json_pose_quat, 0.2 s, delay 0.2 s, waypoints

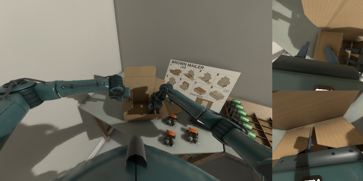R 498 -96 18, -1 37 -93, -100 -3 0, 44. L 502 90 128, 42 1 -91, 4 -100 0, 54. Base. Head 0 43. Camera 111 1 561, 73 0 -68, 0 -100 0
{"right": {"position": [0.498, -0.096, 0.018], "rotation": [0.131, -0.704, 0.685, 0.136], "gripper": 0.044}, "left": {"position": [0.502, 0.090, 0.128], "rotation": [0.002, -0.977, -0.022, -0.214], "gripper": 0.054}, "base": [0.000, 0.000, 0.000], "head": [-0.001, 0.750]}

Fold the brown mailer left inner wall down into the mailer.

{"right": {"position": [0.498, -0.096, 0.011], "rotation": [0.130, -0.703, 0.685, 0.142], "gripper": 0.045}, "left": {"position": [0.503, 0.068, 0.092], "rotation": [-0.009, -0.977, -0.024, -0.214], "gripper": 0.055}}
